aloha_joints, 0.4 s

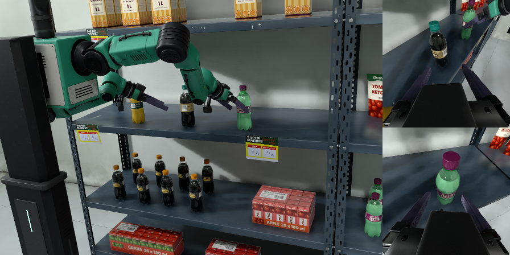R joints 18 103 -60 111 4 -29 109, 482 -498 954, 70 -32 -64, -42 -91 0, 80. L joints 27 9 -72 110 1 -57 34, 427 -195 971, 53 -66 -53, -78 -63 0, 80. Torso joints 800. Camera -878 -943 1348, 86 41 -31, 41 -91 -8
[0.479, 0.164, -1.263, 1.920, 0.016, -0.993, 0.588, 0.99, 0.312, 1.798, -1.049, 1.942, 0.064, -0.503, 1.908, 1.00, 0.800]

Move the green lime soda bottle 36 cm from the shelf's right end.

[0.482, 0.161, -1.262, 1.915, 0.020, -0.992, 0.587, 1.00, 0.457, 2.073, -1.336, 2.234, -0.230, -0.527, 2.217, 1.00, 0.800]
